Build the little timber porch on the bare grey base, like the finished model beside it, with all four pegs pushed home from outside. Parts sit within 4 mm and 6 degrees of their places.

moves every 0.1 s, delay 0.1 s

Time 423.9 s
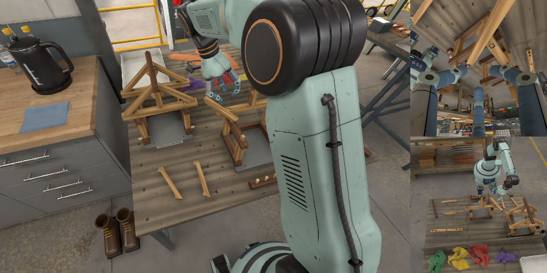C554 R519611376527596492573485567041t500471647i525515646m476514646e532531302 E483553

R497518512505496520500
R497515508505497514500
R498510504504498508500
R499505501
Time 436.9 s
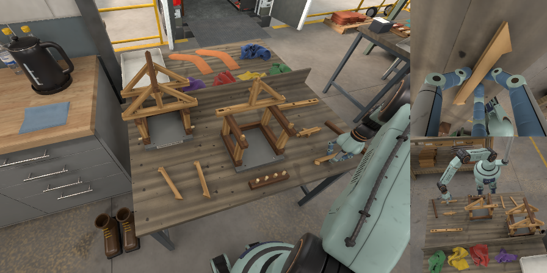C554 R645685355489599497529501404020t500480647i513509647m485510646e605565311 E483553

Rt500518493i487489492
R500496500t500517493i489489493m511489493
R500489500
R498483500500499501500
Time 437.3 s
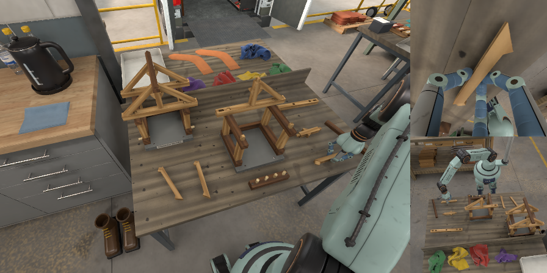C554 R645683355489599497529501404012t500481648i507509644m494509644e604564311 E483553

R496482500500498502500
R491480501501497504500
R485476502502496506500
R478468502503495509500
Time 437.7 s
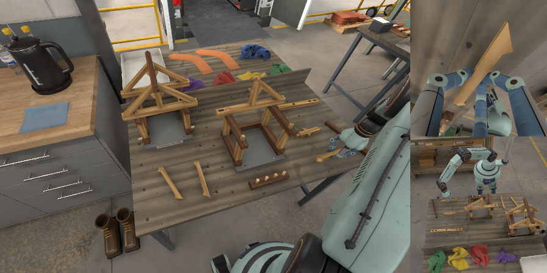C554 R642675356485599498532503405012t500481648i507509644m494509644e602558309 E483553

R471460502505493512500
R467457502506492513500
R464454502507491514500
R463453503508491514500t500517492i493489493m507489494
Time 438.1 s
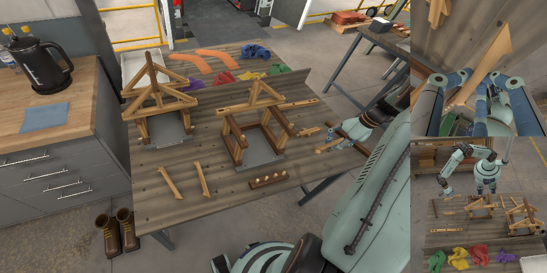C554 R628657357469595503541516410012t500481648i507509644m494509644e597547304 E483553

R462453503509492514500
R463454503510492514500
R463453503511492514500
R463453503512492514500
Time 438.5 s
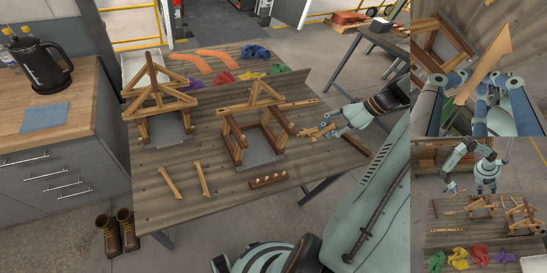C554 R611636358450586511546537420012t500481648i507509644m494509644e590536298 E483553

R463453503512493514500
R464453504514494513500
R464453504515495513500
R462454504516496512500
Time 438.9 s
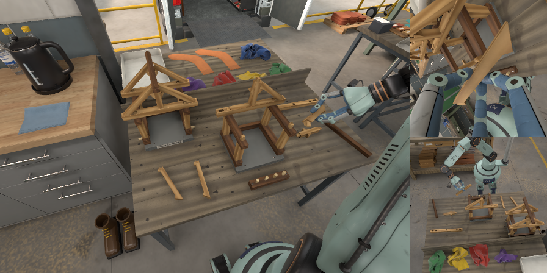C554 R594615360433572521545561434012t500481648i507509644m494509644e582528291 E483553

R460457505517497512500
R458459507519497511500i493488494m506488494
R455462509521499510500
R452468510523501509500
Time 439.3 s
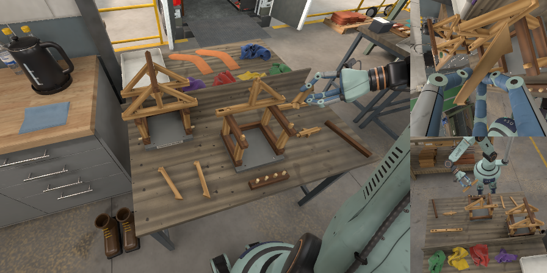C554 R576596363422553534536582456012t500481648i507509644m494509644e572520284 E483553

R449475512525503508500
R451483513527506505500
R455490513527508502500
R460496511525510499500
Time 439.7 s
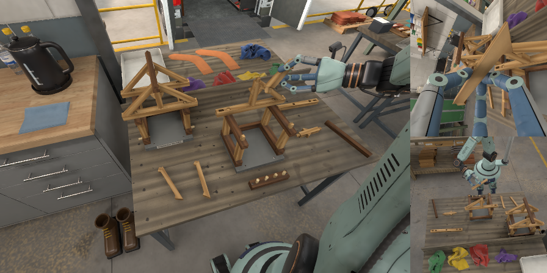C554 R554585369421528555527596489012t500481648i507509644m494509644e562516278 E483553

R467500509523512497500
R472505508521513495500
R477510508518513493500
R481517508516513491500i492490493m508490493
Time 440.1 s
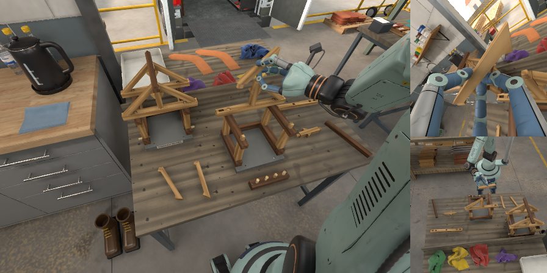C554 R541585373434510574533593517012t500481648i507509644m494509644e556514276 E483553

R485524508514513490500
R490531508512512490500
R495535509509511491500
R497534509506509492500
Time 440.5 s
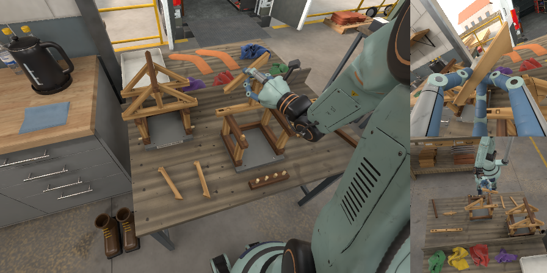C554 R535596377450502586549583527012t500481648i507509644m494509644e554519288 E483553

R496528507504506494500
R494525507503503497500
R491526509
R492526509
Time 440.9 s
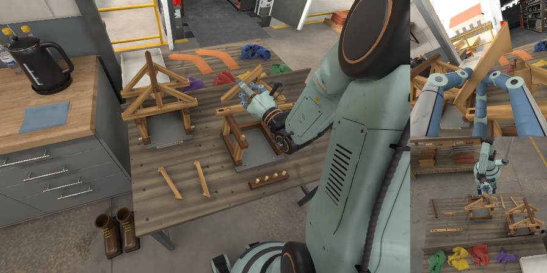C553 R533609381457500590557577527012t500481648i507509644m494509644e553528301 E483553

R494522506
R497515503
hold
hold
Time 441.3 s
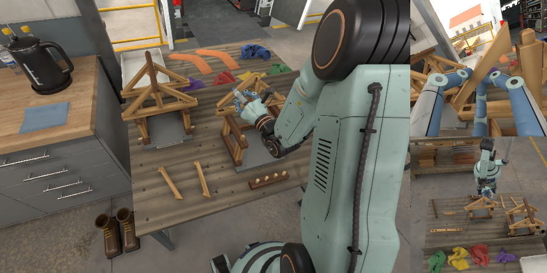C554 R531617383457500590557577527012t500481648i507509644m494509644e553533307 E483553

hold
hold
R501502500
R503503499500501500500
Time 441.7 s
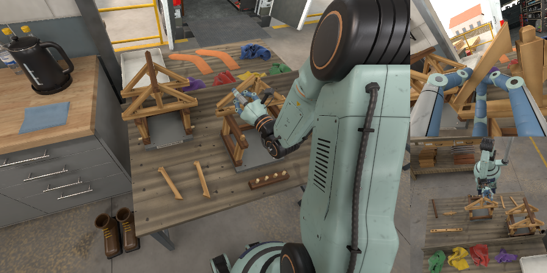C554 R531618383457500590557577527012t500481648i507509644m494509644e553533308 E483553

R504504499
R503503499
R502503500
R501503500
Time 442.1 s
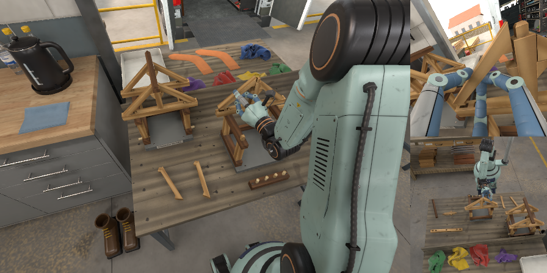C554 R533619383458500591557577527012t500481648i507509644m494509644e554535309 E483553

R500504500
R500504500
R500505500
R500506500
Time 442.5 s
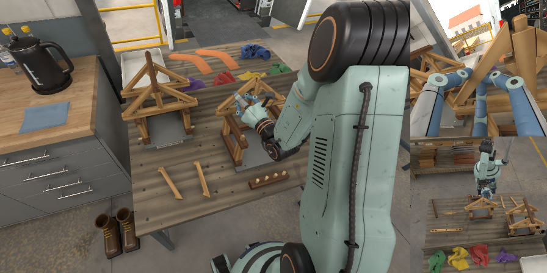C554 R533621383458500591557577527012t500481648i507509644m494509644e554536310 E483553

R500507500
R500506500
R500505500
R500504500
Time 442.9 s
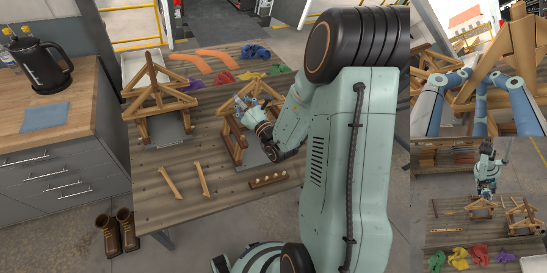C554 R533624383458500591557577527012t500481648i507509644m494509644e554538312 E483553

hold
hold
Rt500513495i494493496m506493496
Rt500504499i498497499m502497499
Rt500499500i501501500m499501500
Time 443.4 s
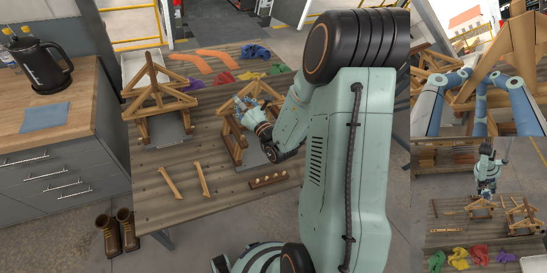C554 R533624383458500591557577527012t500481648i507509644m494509644e554539313 E483553

Rt500497499i503502500m497502500
Rt500496499i504503500m495503500
Rt500493499i512504502m487504502
Rt500495499i512503502m488503502
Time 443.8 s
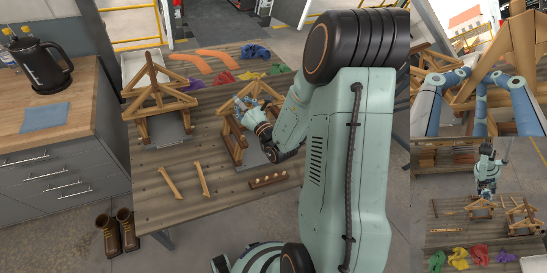C554 R533624383458500591557577527020t500477647i510511644m490512644e554539313 E483553

Rt500498499i510501502m490501502
hold
Rt500501500i503500501m497500501
R500500499m497500501
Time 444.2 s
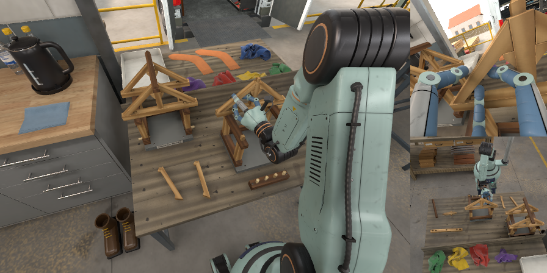C554 R533624383458500591557577527035t500473646i521513646m479513646e554539313 E483553

R503500493
R507500486
R509499483
R508496484
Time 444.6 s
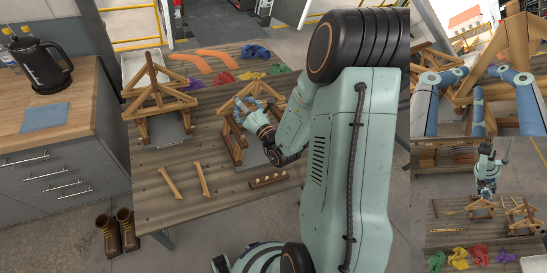C554 R535624378458500591558577527036t500474647i522513647m477513647e556538312 E483553

R508489488500499500500
R507481492501497500500
R504471494502493499500
R502461496503488498500
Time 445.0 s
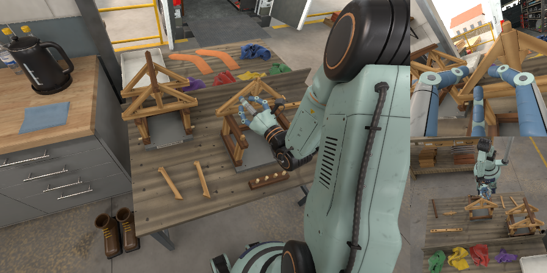C554 R538616374453499588557576531036t500474647i522513647m477513647e559531304 E483553

R501452497504484497500
R501447498505482495500
R502447499506480493500
R504451500506478492500
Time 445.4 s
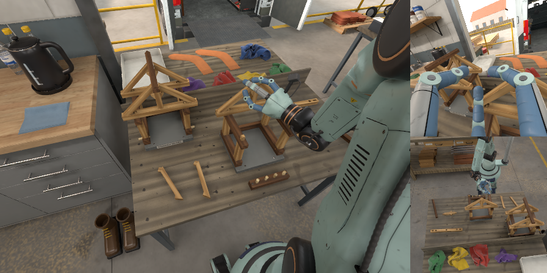C554 R538596372434498575552571548036t500474647i522513647m477513647e561522292 E483553

R508458501506477490500
R512465503507477488500
R517475505507477486500
R521486507507478485500
